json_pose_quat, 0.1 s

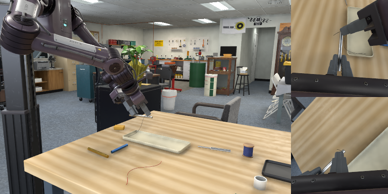R 515 -218 91, 48 37 -80, 30 -92 -25, 0. L 458 -165 77, 53 -40 -75, -57 -82 3, 9. Camera 486 -1172 334, 2 98 -18, 100 -2 1
{"right": {"position": [0.515, -0.218, 0.091], "rotation": [0.164, -0.942, -0.111, -0.272], "gripper": 0.000}, "left": {"position": [0.458, -0.165, 0.077], "rotation": [0.122, 0.893, -0.276, 0.334], "gripper": 0.009}}

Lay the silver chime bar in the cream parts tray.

{"right": {"rotation": [0.163, -0.942, -0.111, -0.273], "gripper": 0.014}, "left": {"gripper": 0.000}}
